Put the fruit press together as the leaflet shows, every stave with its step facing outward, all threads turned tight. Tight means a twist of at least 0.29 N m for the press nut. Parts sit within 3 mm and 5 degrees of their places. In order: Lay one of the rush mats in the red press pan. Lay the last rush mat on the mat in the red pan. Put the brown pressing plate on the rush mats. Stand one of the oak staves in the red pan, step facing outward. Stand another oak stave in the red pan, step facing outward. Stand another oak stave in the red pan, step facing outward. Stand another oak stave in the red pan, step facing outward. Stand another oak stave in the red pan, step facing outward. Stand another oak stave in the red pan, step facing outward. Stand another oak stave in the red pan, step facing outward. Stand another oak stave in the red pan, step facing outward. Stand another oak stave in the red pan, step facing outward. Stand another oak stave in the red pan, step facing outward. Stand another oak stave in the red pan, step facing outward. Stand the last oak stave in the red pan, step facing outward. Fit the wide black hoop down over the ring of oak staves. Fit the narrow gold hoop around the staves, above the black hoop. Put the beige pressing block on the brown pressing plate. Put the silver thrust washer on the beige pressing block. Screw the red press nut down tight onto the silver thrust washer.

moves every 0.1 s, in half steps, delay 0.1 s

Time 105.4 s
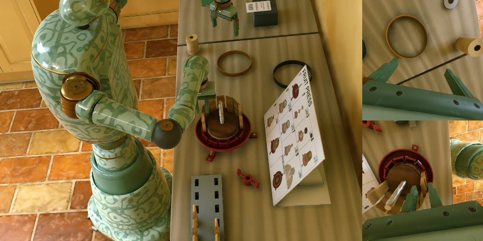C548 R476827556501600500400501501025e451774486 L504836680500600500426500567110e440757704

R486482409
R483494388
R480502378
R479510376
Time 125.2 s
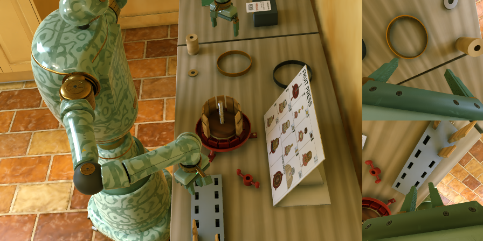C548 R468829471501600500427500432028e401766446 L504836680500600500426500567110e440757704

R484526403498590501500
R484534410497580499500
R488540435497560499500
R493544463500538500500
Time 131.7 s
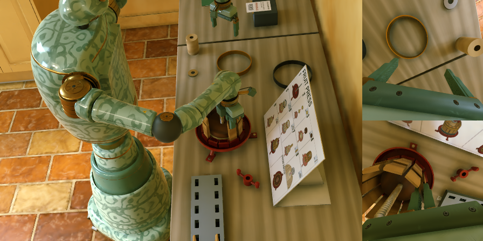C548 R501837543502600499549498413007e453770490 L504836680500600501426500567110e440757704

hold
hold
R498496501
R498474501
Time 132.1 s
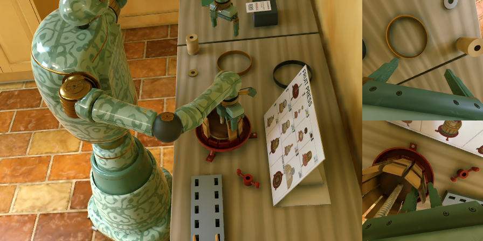C548 R502837543502600499549498413025e453770490 L504836680500600501426500567110e440757704

R497448499
R496440488499496498500
R494446474500492500503
R488458448501488502500
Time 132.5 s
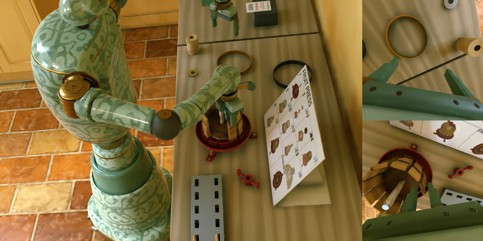C548 R501828542502600498550497413025e453765488 L504836680500600500426500567110e440757704

R483470419500482500500
R477488395500476500500
R475498381501470502500
R474506375499466503500
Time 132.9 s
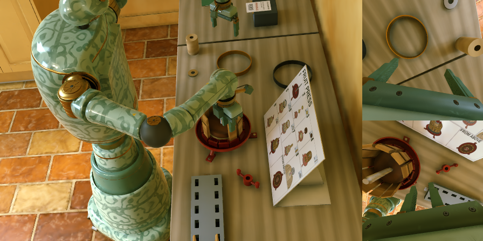C548 R498822526502600499561498421028e445760476 L504836680500600500426500567110e440757704

R472510376498464501500
R472512376500464500500
R474512375500462500500
R474514375498460501500
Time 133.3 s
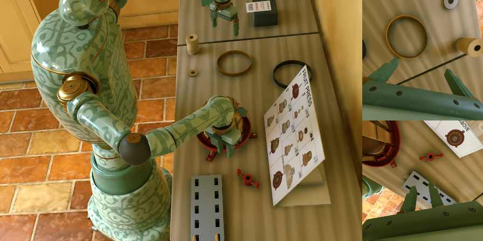C548 R494824499502600499579498439028e431760461 L504836680500600500426500567110e440757704

R475514376498460501500
R473514377498462501500
R472514376500462500500
R472516376500464500500
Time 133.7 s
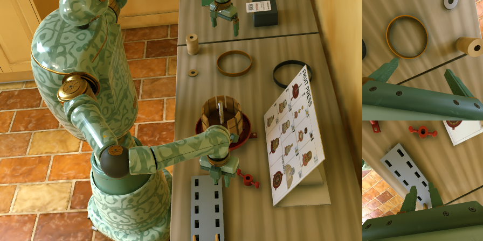C548 R489828468501600499595499468028e417760452 L504836680500600500426500567110e440757704

R473520377498466501500
R476526387498470501500
R478534397500474500500
R484540423500482500500
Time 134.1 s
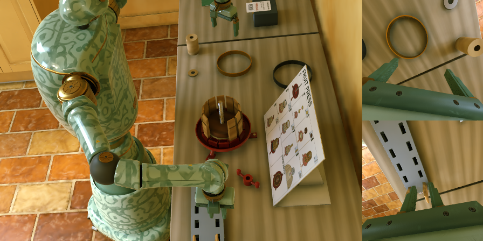C548 R484832445500600499599500489028e413762450 L504836680500600500426500567110e440757704

R490546453497488499500
R497552479
R499552494
R500534500
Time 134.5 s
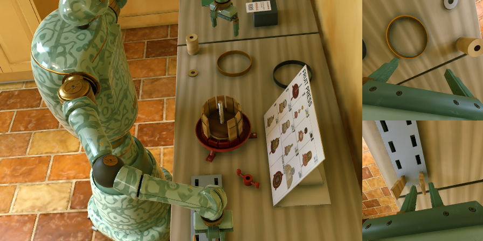C548 R482842433500600499600500499028e414766451 L504836680500600501426500567110e440757704

R501512502500500500500
hold
R498498501
R498500501500500500472
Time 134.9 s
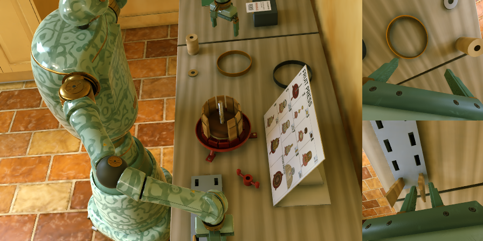C548 R482847433500600499600500499028e416768452 L504836680500600501426500567110e440757704

hold
hold
hold
R500496500
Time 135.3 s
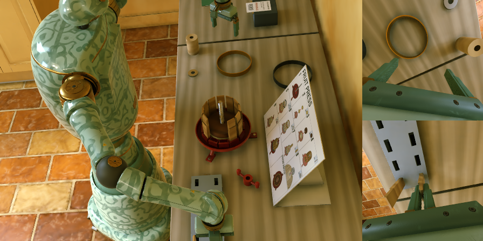C548 R482847433500600499600500499007e416768452 L504836680500600501426500567110e440757704

R500476500
R500454500
R499440503500498500500
R498436510
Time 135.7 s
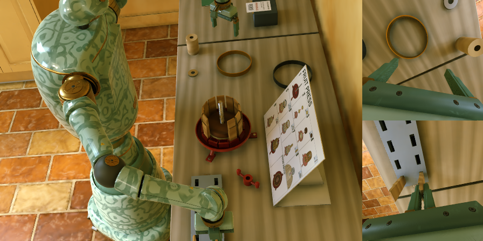C548 R482840433500600499600500500007e415766451 L504836680500600501426500567110e440757704

R498444528502492499500
R501452551502486499500e486474494
R502460581503478501500
R502468608504472500500
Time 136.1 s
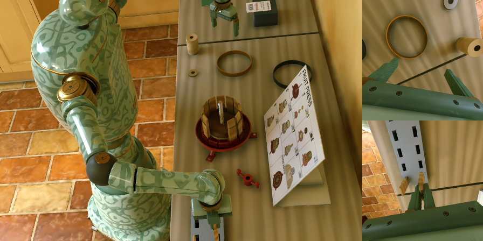C548 R482829441501600499600499507007e411761449 L504836680500600501426500567110e440757704

R502476622504468500500
R502480626504464500500
R503484628506460499500
R503486628508458498500
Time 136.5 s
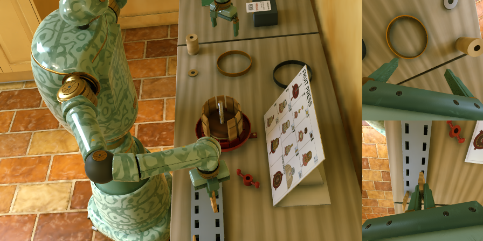C548 R482824467501600502595499532007e411758449 L504836680500600501426500567110e440757704

R503488628508458498500
R502488631505458497500
R502488631505460497500e551484526
R502488631507460496500e555488531
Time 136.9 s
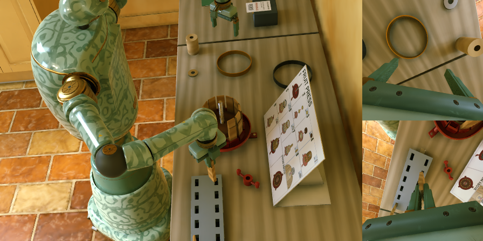C548 R482821498501600506578495562007e421756454 L504836680500600501426500567110e440757704

R503490628507462496500e561496537
R502496626504464496500e563500542
R502502617504470496500e561496546
R503512606505474497500e556506546
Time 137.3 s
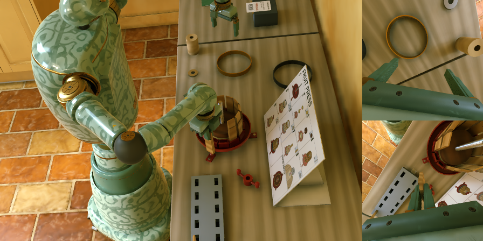C548 R481820522502600509561492579007e431755461 L504836680500600501426500567110e440757704

R503526579504482498500e548516543
R508538556504488498500
R513540540
R516536532
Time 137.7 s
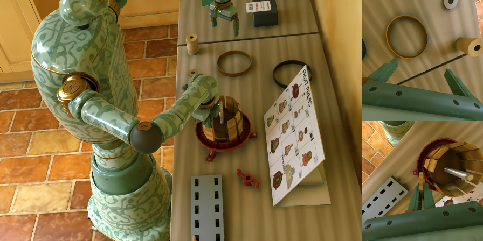C548 R482826537501599512551489586007e441758470 L504836680500600501426500567110e440757704

R510522520
R504508507
hold
hold
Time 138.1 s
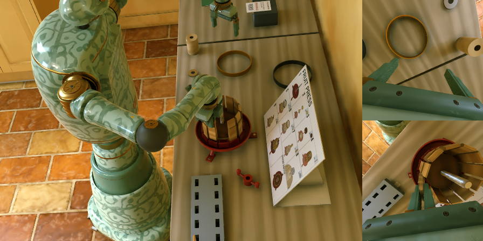C548 R484830541501599512551489586007e444761474 L504836680500600501426500567110e440757704

hold
R498502501
R498508501
R498508496498498501500
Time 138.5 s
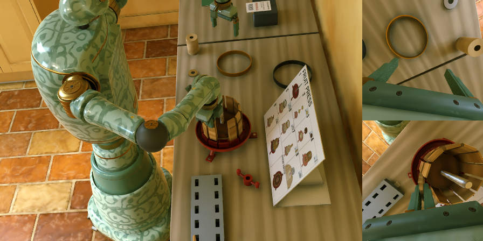C548 R484831541501599512551489586007e444761475 L504836680500600501426500567110e440757704

R501504493
R502502495497500499500
R500504500493500499500
R500504504489500501500
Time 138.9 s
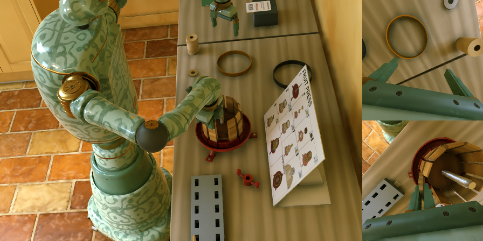C548 R484831541501599511550490586007e444761475 L504836680500600500426500567110e440757704

R501506506487500502500
R501506506489500501500
R501502506490500498500
R499502507490500498500
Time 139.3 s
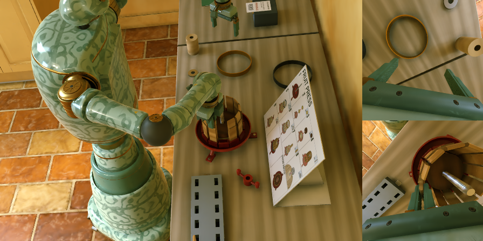C548 R484833542501600503550497587007e447760479 L504836680500600501426500567110e440757704

R501504506491500500500
R500508504
R498510501
R497510499
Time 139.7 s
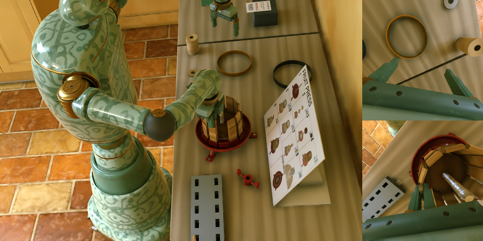C548 R484834543501600498550501587007e450760483 L504836680500600501426500567110e440757704

R498510501
R498510501
R498510501
R500508500
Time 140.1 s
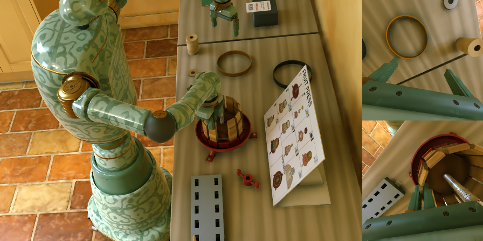C548 R484836543501600499550501587007e450761483 L504836680500600501426500567110e440757704

hold
hold
hold
R500500500
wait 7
R500500500500500500518
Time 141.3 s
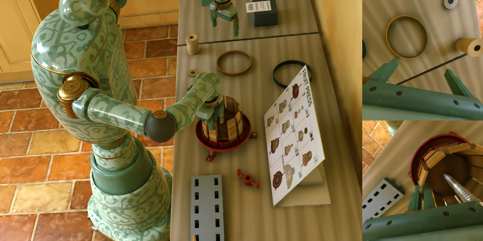C548 R484837543501600499550501587007e450761483 L504836680500600501426500567110e440757704

hold
hold
hold
R497498499
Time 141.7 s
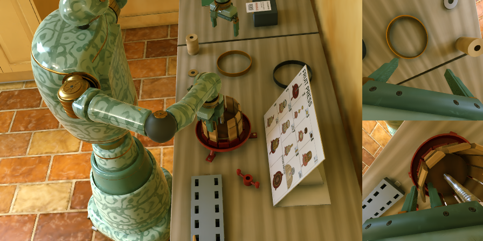C548 R484837543501600499550501587025e450761483 L504836680500600501426500567110e440757704

R497480499
R500454500
R498442492500502500500
R494444479500506500503
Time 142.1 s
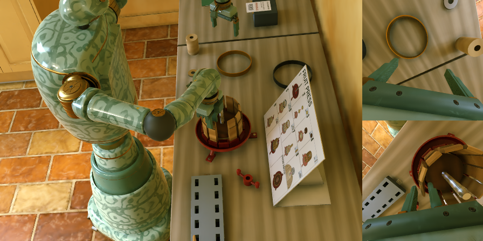C548 R484831543501600499550501586025e450759483 L504836680500600501426500567110e440757704

R488456453500512500500
R483470424500516500500
R477484400500522500500
R474496384500530500500
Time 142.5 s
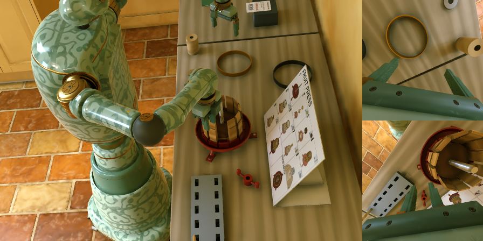C548 R482822531501600499559500581028e443753474 L504836680500600500426500567110e440757704

R472506376500534500500
R471510374500536500500
R472512376498536501500
R473514377498538501500
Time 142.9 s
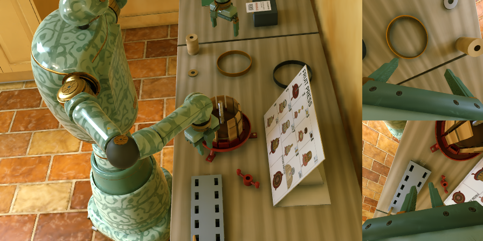C548 R477823504501600499577499563028e426755458 L504836680500600500426500567110e440757704

R474516375500540500500
R474514375500540500500
R472514376498538501500
R472514376498536501500
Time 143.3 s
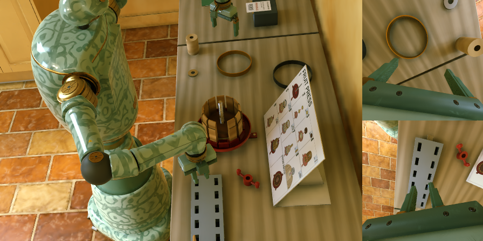C548 R473826477501600500592499538028e408758448 L504836680500600500426500567110e440757704

R474518375498536501500
R475520376498534501500
R475526381498530501500
R477532391500526500500
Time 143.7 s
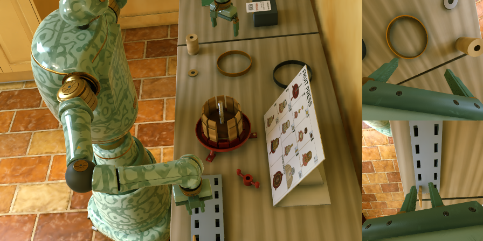C548 R468831450500600499599500513028e397762445 L504836680500600500426500567110e440757704

R483538415499520498500
R490546447497514499500
R496552473
R500554491
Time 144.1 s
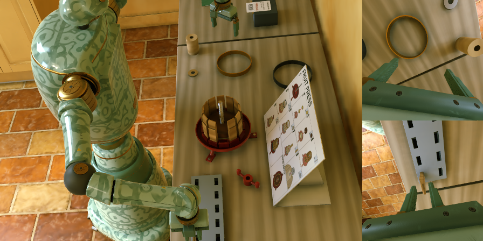C548 R465841433500600499600500500028e396764445 L504836680500600501426500567110e440757704

R500538500
R500516500
R500502500
hold
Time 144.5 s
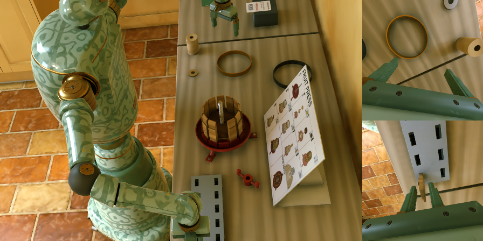C548 R465847433500600499600500500028e398765445 L504836680500600501426500567110e440757704

R498498501500500500472
hold
R500500500
R500500500
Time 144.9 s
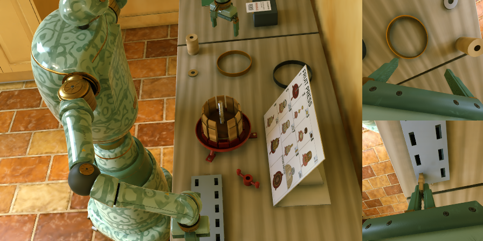C548 R465847433500600499600500500007e398765445 L504836680500600501426500567110e440757704

hold
R500482500
R500458500
R499440503
R501432506500498500500
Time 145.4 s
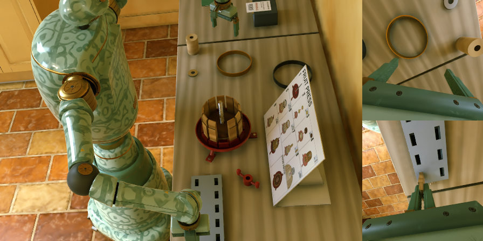C548 R465843433500600499600500500007e396765445 L504836680500600501426500567110e440757704

R505436520500490500500
R511444539502482499500
R520454568502470499500e509484500
R530462597504458498500e521482501
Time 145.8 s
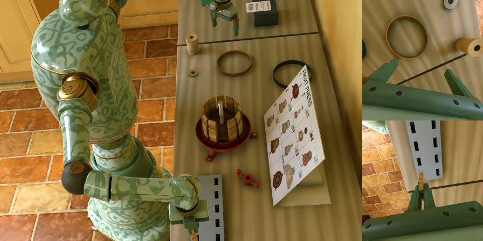C548 R466829438501600499600499507007e394762445 L504836680500600501426500567110e440757704

R536470614503452496500e531484505
R537480620503448496500
R537486620504442496500
R535490621504440496500
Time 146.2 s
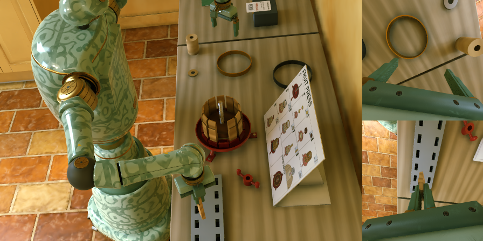C548 R473822461503600501591497541007e400759446 L504836680500600501426500567110e440757704

R536490623504438496500
R537490625504438494500
R536490623504438494500e571482530
R538490622504440494500e578482540
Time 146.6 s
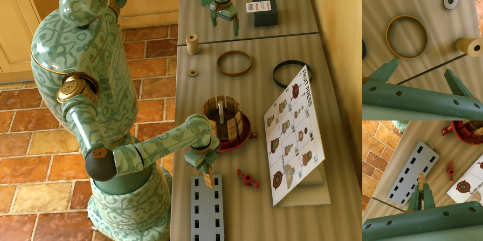C548 R480820488504600505563494577007e414756451 L504836680500600501426500567110e440757704

R538492622503444492500e578486546
R536496623503446492500
R534504615501452493500
R532512605502460495500
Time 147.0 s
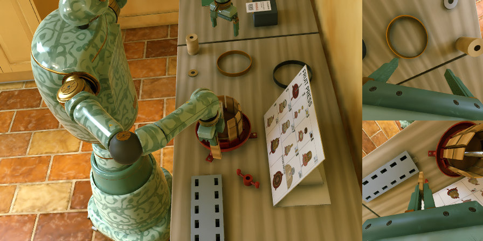C548 R487819518506599508520491597007e434753464 L504836680500600501426500567110e440757704

R526524585502472495500
R517538561503482496500
R509542545501490497500
R503540538
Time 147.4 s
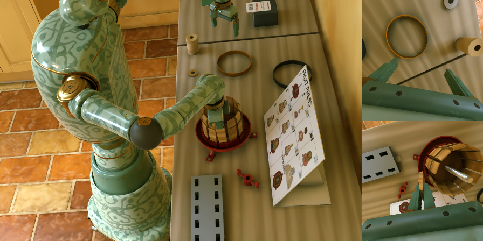C548 R491824533507599510502490599007e442755472 L504836680500600501426500567110e440757704

R502526526
hold
R498500501502500499500
hold
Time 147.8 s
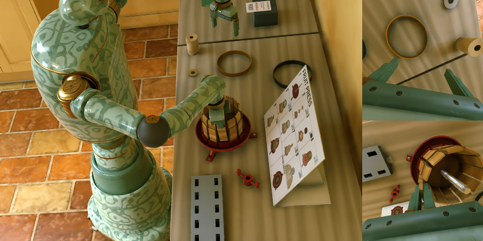C548 R492830539507599510500490599007e446758476 L504836680500600501426500567110e440757704

hold
R500502500
R499508498
R496510497
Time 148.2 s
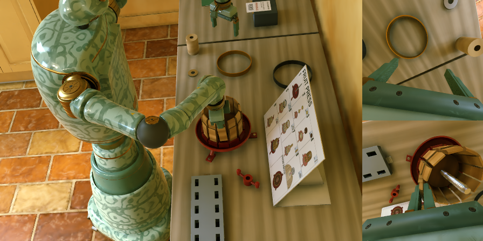C548 R492830539508599511500489599007e445758476 L504836680500600501426500567110e440757704

R495506494
R493502495498500501500
R496504500494500505500
R502504504492500506500
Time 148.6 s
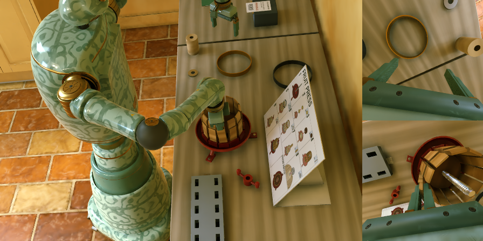C548 R491831538508599511500489599007e445759475 L504836680500600501426500567110e440757704

R503504505490500507500
R503502505490500507500
R501502506491500504500
R501504506493500504500
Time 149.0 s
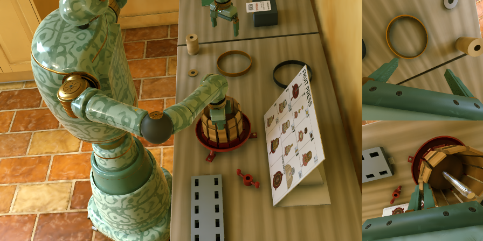C548 R492832540503600504500496600007e449758481 L504836680500600501426500567110e440757704

R503504505493500504500
R502506504
R502508504498500501500
R501510502
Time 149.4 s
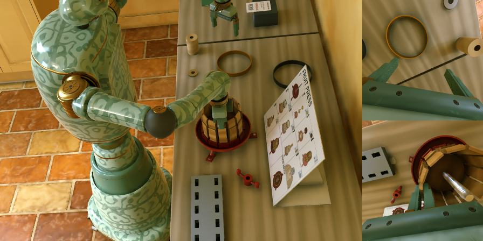C548 R493833541502600499500501600007e451758484 L504836680500600501426500567110e440757704

R500510500
R500510500
R500510500
R500508500
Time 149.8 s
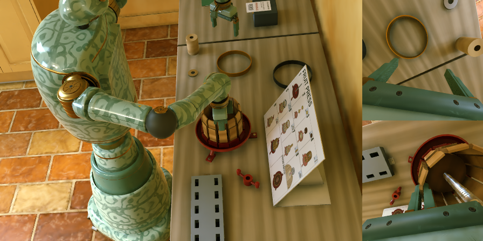C548 R493836541501600499500501600007e451759485 L504836680500600501426500567110e440757704

hold
hold
R500504500500500500518
hold
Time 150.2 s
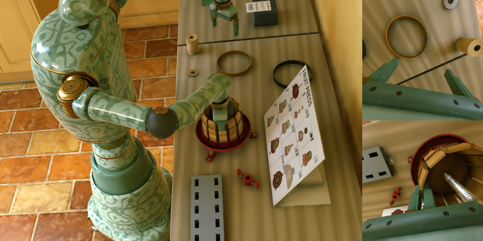C548 R493837541501600499500501600012e451760485 L504836680500600500426500567110e440757704

hold
hold
R497490499
R497470499
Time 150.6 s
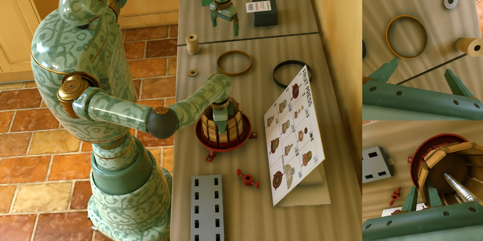C548 R493837541501600499500501600025e451760485 L504836680500600501426500567110e440757704

R499450498
R499438494500506500500
R499434485500510500500
R497442466500514500500
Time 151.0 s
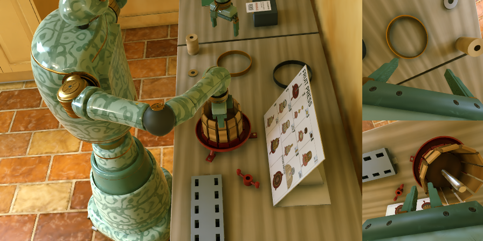C548 R493824539502600499504501600025e449752483 L504836680500600500426500567110e440757704

R493458445500520500500
R491474418500528500500
R490490398501534502500
R488506385501538502500
